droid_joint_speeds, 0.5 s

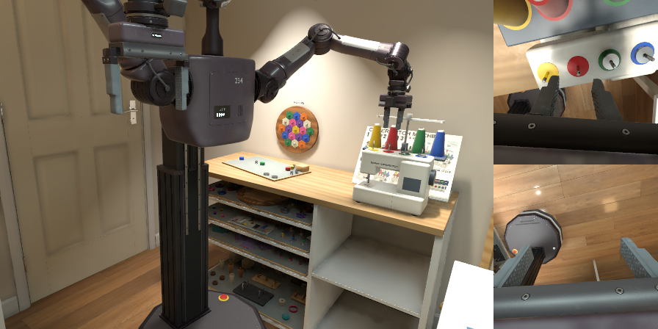R joints -2 143 5 96 -84 53 103, 399 -433 1200, 0 0 -100, 0 -100 0, 110. L joints -20 132 -11 72 -67 48 -14, 413 622 1078, 0 1 -100, 99 -17 0, 41. Torso joints 716. Base. Camera 905 -739 1251, -66 71 -25, 73 69 3

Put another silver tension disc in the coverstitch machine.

[-0.01, 0.00, 0.00, -0.01, 0.00, 0.00, 0.00, 0.00, 1.15, -0.16, -0.85, 0.69, -0.07, -0.44, -0.11, 0.63, 0.000, 0.000, 0.000, 0.000]
